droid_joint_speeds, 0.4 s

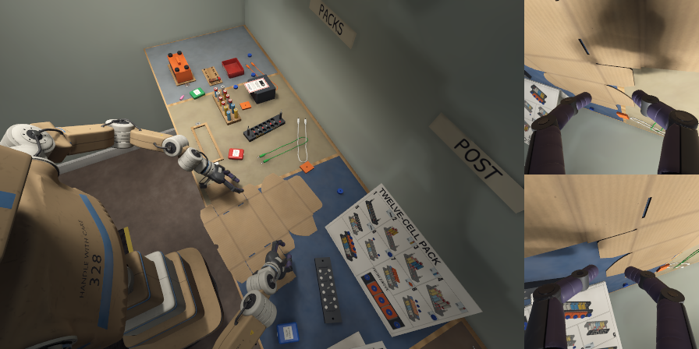R joints 46 24 -54 69 -33 -28 0, 588 -155 905, 61 36 -71, -10 92 38, 32, tips 0 -25 146, 0 24 147. L joints 39 33 -54 87 -32 -34 6, 537 166 910, 61 -35 -71, 10 92 -37, 50, tips 0 33 146, 0 -33 147. Torso joints 602. Base. Camera 382 -319 1869, 24 44 -86, 90 -43 3

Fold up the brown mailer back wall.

[-0.01, -0.17, -0.09, -0.47, 0.25, 0.28, -0.24, 0.74, 0.000, 0.000, 0.000, 0.000, 0.000, 0.000, -0.04, -0.13, -0.09, -0.37, 0.26, 0.21, -0.25, 0.60, 0.000, 0.000, 0.000, 0.000, 0.000, 0.000, 0.000, 0.000, 0.000, 0.000]
